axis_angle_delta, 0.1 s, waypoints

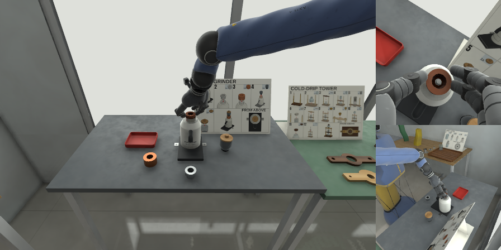R 833 -227 190, 58 1 -81, 21 -97 14, 39, tips 0 -31 176, 15 30 177, -15 32 178. Base. Camera 142 -29 584, 81 -22 -54, -27 -96 0

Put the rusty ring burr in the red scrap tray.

position: 0.1 0.3 3.5; gripper: 1.8; thumb: 0.0 1.1 -0.2; index: 0.0 -0.9 -0.2; middle: 0.0 -1.3 -0.3
base: 0.0 0.0 -0.1
